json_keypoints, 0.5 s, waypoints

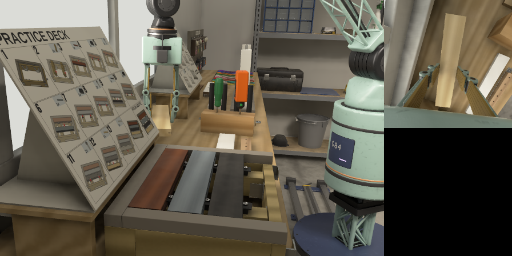R 862 -34 101, 1 -1 -100, -96 27 -1, 56. Base. Camera 1185 1057 388, -35 -89 -28, -93 36 3
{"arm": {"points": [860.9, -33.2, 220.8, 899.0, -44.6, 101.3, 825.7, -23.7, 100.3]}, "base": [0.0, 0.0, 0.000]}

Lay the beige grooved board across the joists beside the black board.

{"arm": {"points": [838.8, 61.4, 272.6, 870.5, 50.1, 152.7, 807.5, 71.5, 152.4]}, "base": [0.0, 0.1, 0.000]}
